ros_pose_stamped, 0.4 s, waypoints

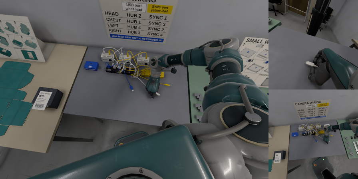R 355 -256 4, -18 -18 -97, -72 69 0, 8, tips 17 31 107, 18 64 108, 6 44 74, -10 40 66, -21 39 60. Base. Head -18 65. Camera 111 -23 741, 39 -13 -91, -31 -95 0
pose: {position: {x: 0.3547, y: -0.2563, z: 0.0042}, orientation: {x: 0.388, y: -0.913, z: 0.049, w: 0.118}}
gripper: {position: 0.0083}
thumb: {thumb_x: 0.0171, thumb_y: 0.0305, thumb_z: 0.1067}
index: {index_x: 0.0179, index_y: 0.0641, index_z: 0.1077}
middle: {middle_x: 0.0062, middle_y: 0.0435, middle_z: 0.0743}
ring: {ring_x: -0.0097, ring_y: 0.0404, ring_z: 0.0660}
little: {little_x: -0.0214, little_y: 0.0393, little_z: 0.0598}
base: {forward: 0.0000, left: 0.0000, turn_left: 0.000}
head: {pan: -0.316, tilt: 1.142}

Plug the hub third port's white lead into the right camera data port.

pose: {position: {x: 0.3537, y: -0.2568, z: 0.0013}, orientation: {x: 0.386, y: -0.913, z: 0.050, w: 0.119}}
thumb: {thumb_x: 0.0171, thumb_y: 0.0320, thumb_z: 0.1067}
index: {index_x: 0.0179, index_y: 0.0626, index_z: 0.1077}
middle: {middle_x: 0.0062, middle_y: 0.0438, middle_z: 0.0743}
ring: {ring_x: -0.0098, ring_y: 0.0407, ring_z: 0.0661}
little: {little_x: -0.0210, little_y: 0.0385, little_z: 0.0598}
base: {forward: 0.0000, left: 0.0001, turn_left: 0.000}
